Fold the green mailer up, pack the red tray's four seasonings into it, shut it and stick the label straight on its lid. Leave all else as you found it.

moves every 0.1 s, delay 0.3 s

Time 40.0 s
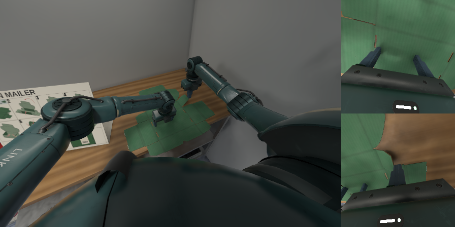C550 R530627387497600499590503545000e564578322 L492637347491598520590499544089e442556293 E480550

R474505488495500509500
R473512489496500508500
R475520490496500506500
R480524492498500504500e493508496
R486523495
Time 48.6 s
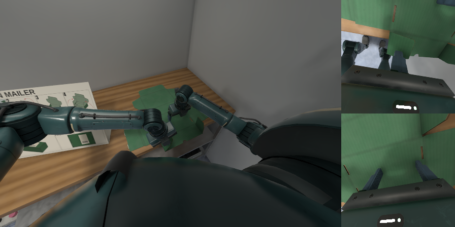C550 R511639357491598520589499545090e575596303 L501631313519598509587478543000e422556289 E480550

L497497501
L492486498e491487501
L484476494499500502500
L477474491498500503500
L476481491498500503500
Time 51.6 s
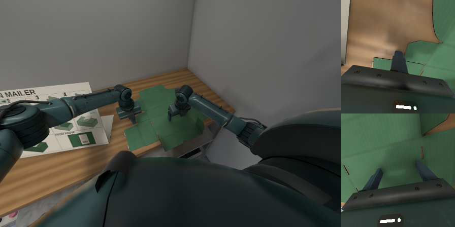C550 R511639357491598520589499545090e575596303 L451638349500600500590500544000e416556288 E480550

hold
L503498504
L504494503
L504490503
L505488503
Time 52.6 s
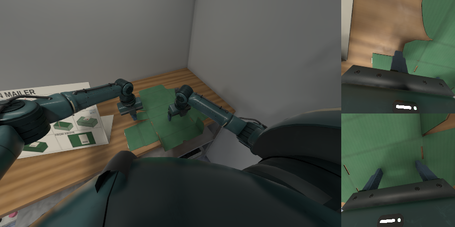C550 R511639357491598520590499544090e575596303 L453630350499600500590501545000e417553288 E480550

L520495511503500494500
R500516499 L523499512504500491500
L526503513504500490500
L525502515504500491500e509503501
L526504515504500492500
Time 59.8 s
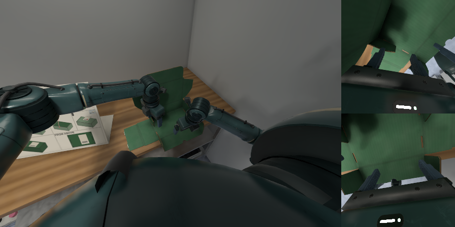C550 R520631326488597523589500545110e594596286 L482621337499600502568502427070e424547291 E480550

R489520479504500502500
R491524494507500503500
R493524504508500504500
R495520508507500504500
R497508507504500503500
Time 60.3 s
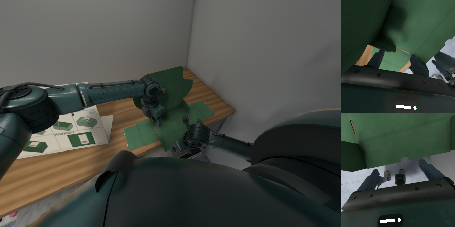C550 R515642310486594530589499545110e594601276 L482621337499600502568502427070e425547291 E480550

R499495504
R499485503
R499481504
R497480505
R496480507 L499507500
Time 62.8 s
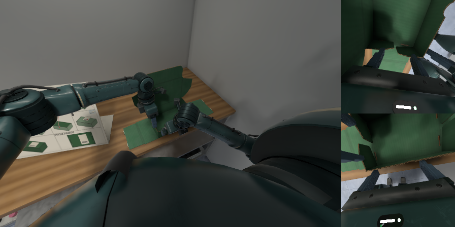C550 R506626327483593533589500545110e581602289 L479620336503600495544494410070e422548290 E480550

R541491511493500497460
R543494521494500497460e532475502 L501514495500500501500
R543494526494500497460
R543494527494500497460
R542497528494500497460
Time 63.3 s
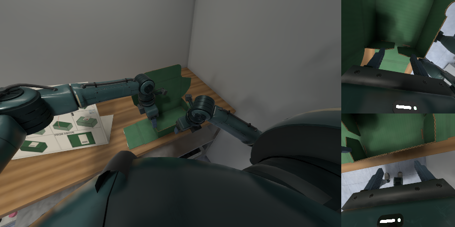C550 R523620327487596525589500545075e595594289 L478620337502600498544498410069e421547290 E480550

R539499531494500497460
R535503535495500496460
R531506538495500497465
R527510540495500497500
R524512543496500497500
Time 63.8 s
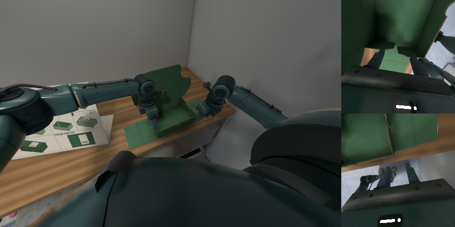C550 R545618343492599514589501545030e605583291 L478620337502600498544498410069e421547290 E480550

R522514543496500497500
R522515543496500497500
R520518542496500498500
R516522539496500498500 L501514496
R508526528
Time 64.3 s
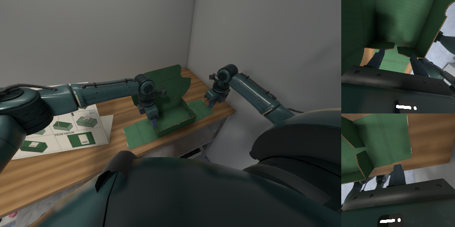C550 R560624365498600504589500545000e599581301 L478620336502600498544498410069e421547290 E480550

R501527516
R499522508
R499515504
R499512502
R499511501
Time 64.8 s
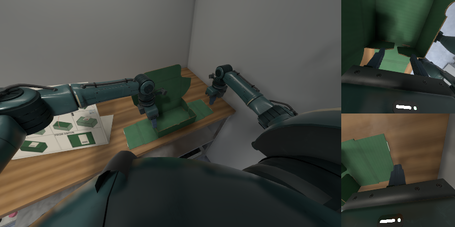C550 R566637379500600500589501545000e589581309 L478620337502600498544498410069e421547290 E480550

hold
R500507501
hold
hold
R494504504500499500500
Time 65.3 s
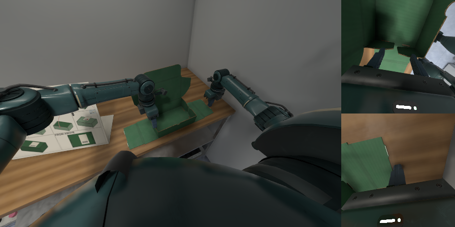C550 R566640380500600500589500545000e588582309 L479620337502600499544498410069e421548291 E480550

R489502506500498500500
R487501505
R492501501
R496499500
R496495499
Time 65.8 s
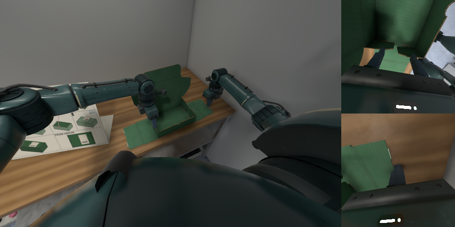C550 R563639381501600500589500546000e585582310 L479620336502600498544498410069e421547290 E480550

R496487499
R494482498
R491479496
R488478493
R483480491
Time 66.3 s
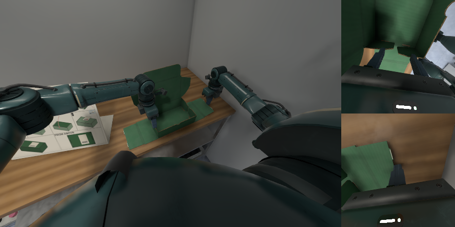C550 R562635381501600501589499546000e586581311 L478620336502600498544498410069e421547290 E480550

R480484489
R477487487
R478493488
R497504498
R519515511
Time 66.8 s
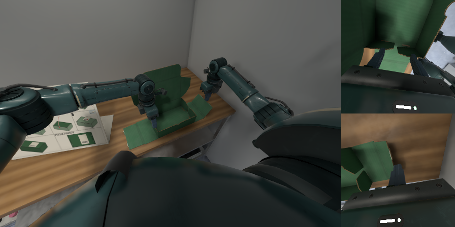C550 R555623377501600501589499546000e587580311 L478620337502600499544498410069e421547290 E480550

R530523517
R527529516
R516530509
R504527503
R499517500
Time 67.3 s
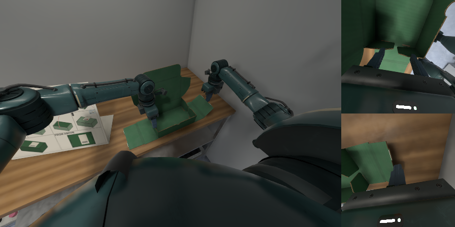C550 R562631381500600500589500546000e587580311 L479620336502600499544498410069e421547290 E480550

R500507500
hold
hold
hold
hold
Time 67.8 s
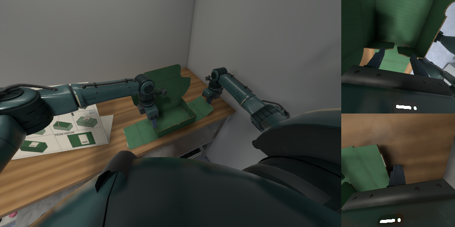C550 R564639382500600500589500546000e585582311 L479620336502600499544498410069e421547290 E480550

R500501502
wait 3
R497501500
R495499498
R493493496
R492485496
R487478493503500502500
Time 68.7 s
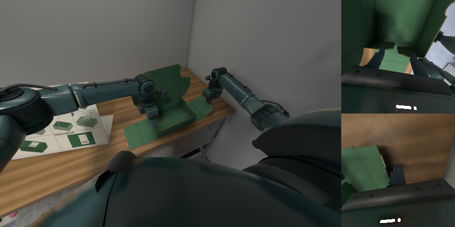C550 R563639382500600500589500546000e585582311 L479620336502600499544498410069e421547290 E480550

R482474491507500504500
R479472487511500506500
R475472486514500508500
R474474485515500509500
R474476486516500509514
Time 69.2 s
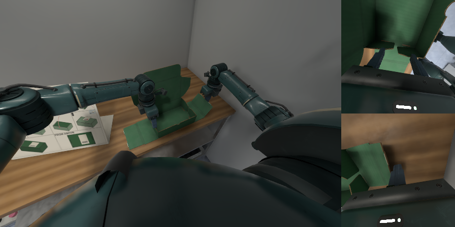C550 R556628378496600508589500546000e591583306 L479620336502600499544498410069e421547290 E480550

R475480486515500509500
R476484487514500508528
R476490487512500507500
R476495488510500506525
R478500489
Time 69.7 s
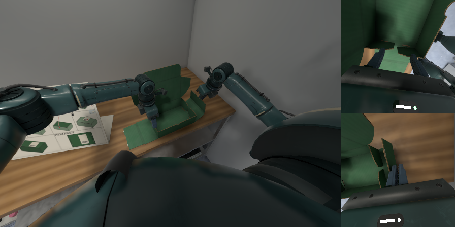C550 R542614370481591536589500546015e599586295 L479620336502600499544498410069e421547290 E480550

R480504490501500501522
R481507492
R483509494500499500515
R486512498
R488515501
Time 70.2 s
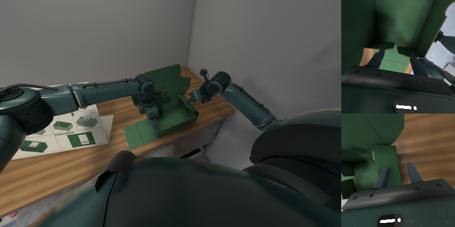C550 R529613363475585547589500546059e596591292 L479620337502600499544498410069e421547290 E480550

R492518504
R495520506499500500493
R497522506499501499500
R497522507498501499481
R499522506497500498500
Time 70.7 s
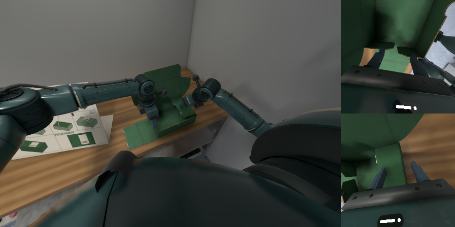C550 R524620363475585547588500547068e592594292 L479620337502600499544498410069e421547290 E480550

R501520506496500498486
R503518505495500497500
R504515505495500497493
R504511503496500497500
R504508502497500498467
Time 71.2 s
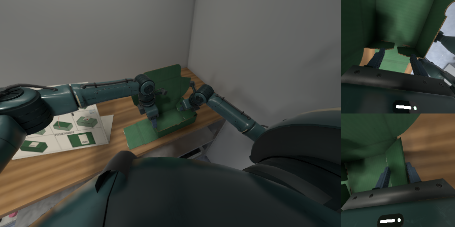C550 R523631366477588542589501546038e588596293 L479620337502600499544498410069e421547290 E480550

R504504502
R505502503
R505502503
R503501502
hold
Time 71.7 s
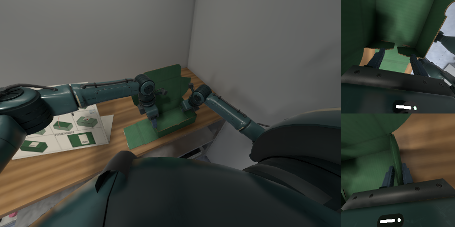C550 R525634367480591537589500546014e588596294 L479620337502600499544498410069e421547290 E480550

hold
hold
hold
hold
R501501501501499502508
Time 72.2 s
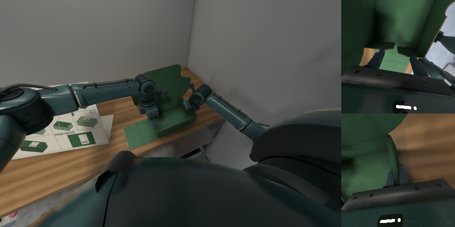C550 R526635367481591538589499546009e588596294 L479620337502600499544498410069e421547290 E480550

R501501501503499503500
R500501501504500503500
R500502501504500503508
R500504501
R500506501502500501500
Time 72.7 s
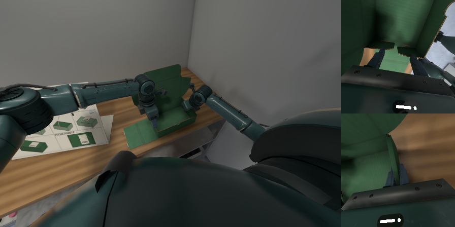C550 R525635367480589540589499546010e589596293 L479620337502600499544498410069e421547290 E480550

R500508501502499501500
R500510500501499502500
R500511500501500501500
R500512500500500501500
R500514500501499502500
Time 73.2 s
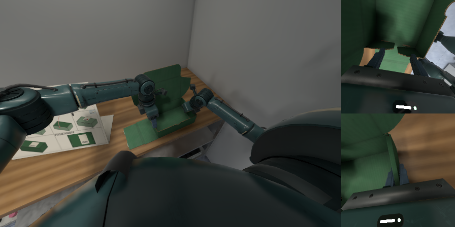C550 R525635367477586545589499546010e590597290 L479620337502600499544498410069e421547291 E480550

R500515500
hold
hold
hold
hold
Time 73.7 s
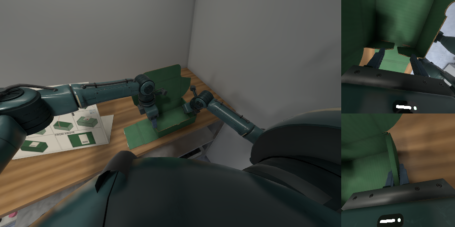C550 R525636368477585547589499546010e590597290 L479620337502600499544498410069e421548291 E480550

hold
hold
R500514499
R500516500
R500517500
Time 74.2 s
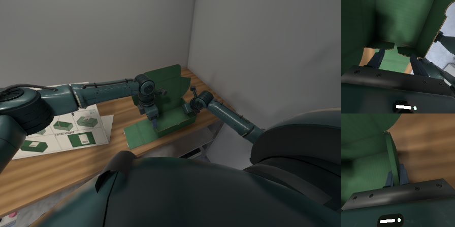C550 R525636368477585547589499546010e590597290 L479620337502600499544498410069e421548291 E480550

R500518500
R500519500
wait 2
L499504497500497502500
L497494497501492502460
L492490497501487502460
L488491497501483501460
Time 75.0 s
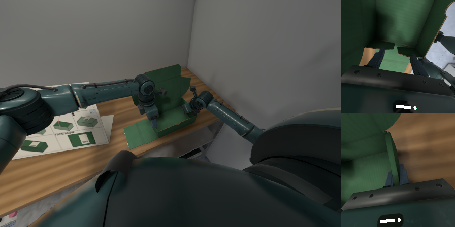C550 R525637368476585546589499546010e590597290 L478620336501600499546498411070e421547291 E480550

L485496495500482500460
L485498493500482500460
L484500492500481500463e483493493
L484500493500481500500e483494492
L484501493499481500500e483498491
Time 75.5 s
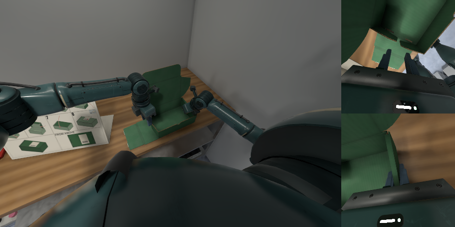C550 R525637368476586546589500546010e590597290 L472616332500600500570500428028e413545288 E480550

L485502492499482500500e485499492
L485504492499482500500
L485504494500482500500
L486505494500482500500
L486506494499481500500
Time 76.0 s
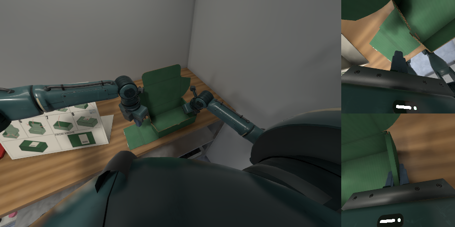C550 R525636368476586546589500546010e590597290 L463616327500600500590500457000e404543284 E480550

L487507494499481500500
L487507495500482500500
L487508495500482500500
L486509494499481501500
L487509494499482501500e491501492
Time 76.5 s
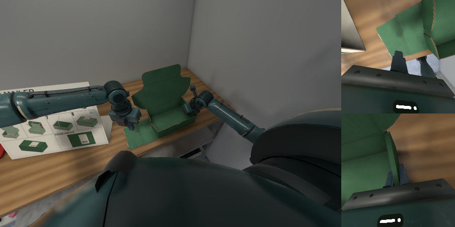C550 R525636368476586546589500546010e590597290 L455618323500600501600500491000e397544279 E480550

L487509495500482500500e491500492
L488509496500482500500
L489509497500482500500
L489510497499483500500
L488514498499485500500
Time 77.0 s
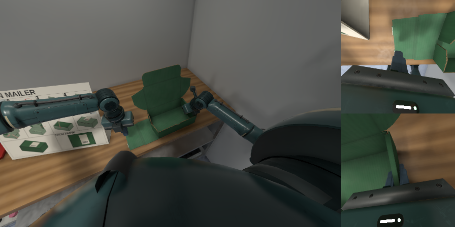C550 R525637368476586546589499546010e590597290 L448623320500600500597500526000e392546274 E480550

L488522501500491500500
L490528504500497500500
L494525505
L498517504
L499513503
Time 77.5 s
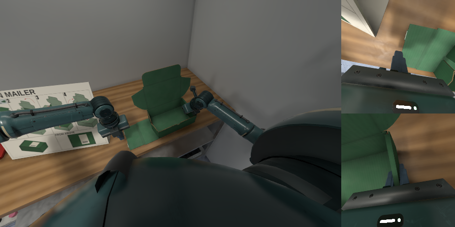C550 R525637368476586546589499546010e590597290 L441633319500600500589500546000e390551271 E480550

L500511502
L501507502e502500502
hold
hold
L504503504
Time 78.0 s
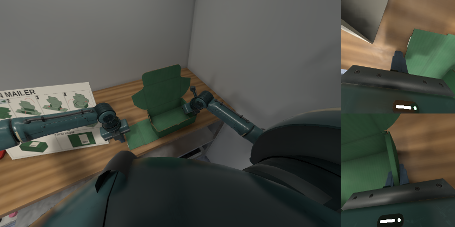C550 R525637368476586546589499546010e590597290 L441638320500600500589500546000e391554272 E480550

L506502507
L508501508
L506501506
L503498503
L503495503
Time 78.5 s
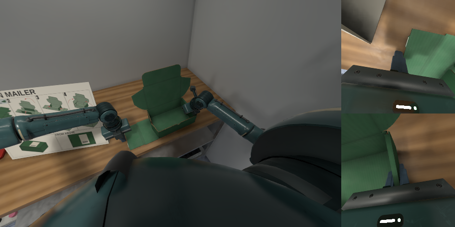C550 R525637368476586546589500546010e590597290 L443638321500600500589500546000e393554273 E480550

L503488503
L505482504
L508478506
L512477508
L517479510
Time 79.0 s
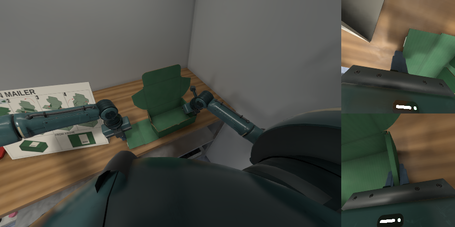C550 R525637368476586546589499546010e590597290 L443633321499600500589501546000e392551273 E480550

L521482512
L524486514e515491514
L522491513
L503502503
L480513490
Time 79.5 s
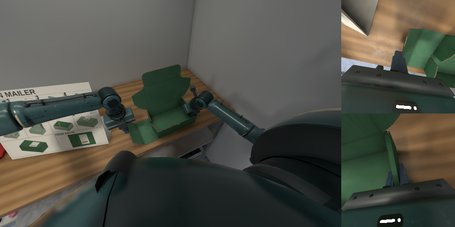C550 R526637368477586546589499546010e590597290 L451622325500600500589500546000e397546278 E480550

L469524485
L473529487
L485530493
L496528499
L500517502
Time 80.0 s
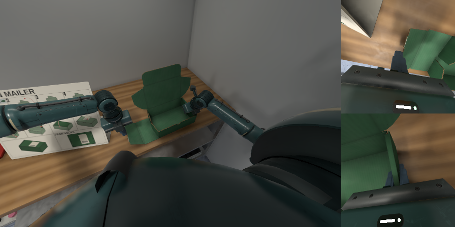C550 R525636368476586546589500546010e590597290 L443629321500600500589500546000e391549273 E480550

hold
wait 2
L501501502
L501502503
L501502504
L501502503
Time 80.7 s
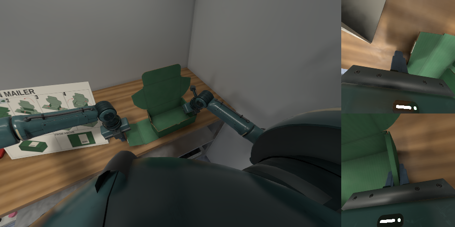C550 R525636368476586546589499546010e590597290 L442636320500600500589500546000e392553272 E480550

hold
hold
L501501502
L503501503
L505499504
L507493505e504493505
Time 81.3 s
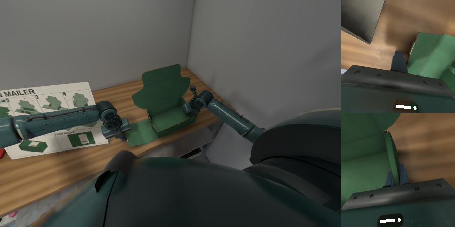C550 R525636368476586546589499546010e590597290 L442637321500600500589500546000e392554272 E480550

L509485507500499501500
L514478509503499502500
L519474512507500504500
L524472514511500506500
L527472516514500508500
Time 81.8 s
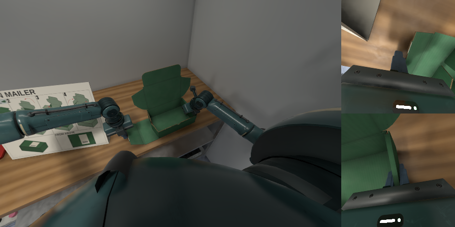C550 R526637368477586546589499546010e590597290 L447631323499600502589500547000e394550275 E480550

L528474516516500508500
L527476516516500508514e522484516
L526480515515500508500e526485517
R500517500 L526484515514501508528
L525490515512501507500
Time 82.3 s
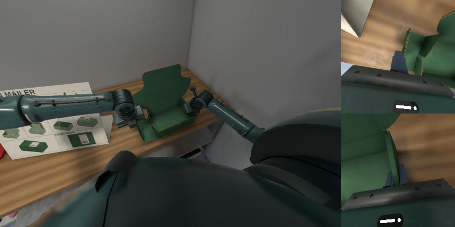C550 R526637368476586545589500546010e590597290 L460616330485595528588500547001e403543283 E480550

R500517500502500502500 L525495514510500505525
L522501513505500503500
L520504513501500501522
L518507513
L515510513500500500515
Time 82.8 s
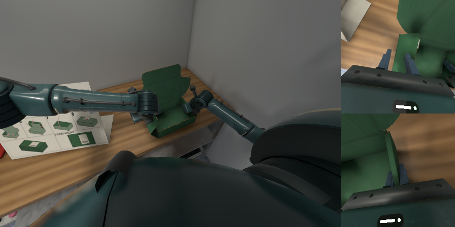C550 R525637368477586545589499546010e590597290 L473610337475585547589500546044e418540290 E480550

L510513512e515505504
L506516510
L502518509
L499521508499500500493
L497522508
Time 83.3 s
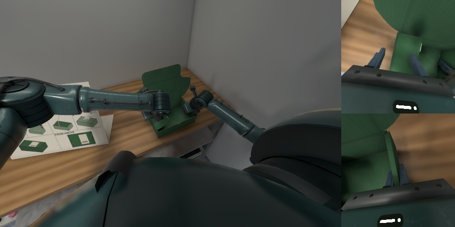C550 R525637368477586545589499546010e590597290 L480614342475585547589500546067e427543293 E480550

L497522507498500499481
L496522505497500499500
L495521503496500499486
L496520501494500497500
L496517500494500497492e497506498
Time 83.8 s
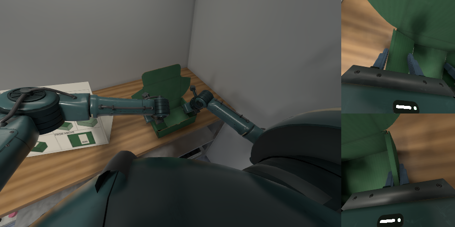C550 R525637368477586545589499546010e590597290 L479625345477586545589500546048e428550292 E480550

L496512500495500498495
L497508500497500499468
L497505500
L496503499
L494502498
